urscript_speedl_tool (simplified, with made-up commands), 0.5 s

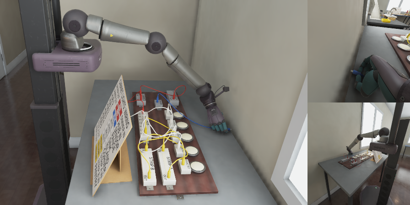R 403 714 1119, 53 85 -2, -4 0 -100, 1, tips 17 35 105, 19 57 107, 6 44 71, -10 40 63, -21 39 56. Base. Camera 1510, 3 46 89, 100 -6 0

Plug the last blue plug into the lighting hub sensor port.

speedl(in_tool([0.027, -0.013, -0.072, 0.06, -0.14, -0.25]), a=5)
rq_move(255)
set_thumb([0.001, 0.003, -0.001])
set_index([0.001, -0.006, -0.003])
set_middle([0.001, 0.000, -0.009])
set_ring([0.000, 0.000, -0.008])
set_little([-0.001, 0.000, -0.005])
set_base([0.000, 0.000, 0.000])
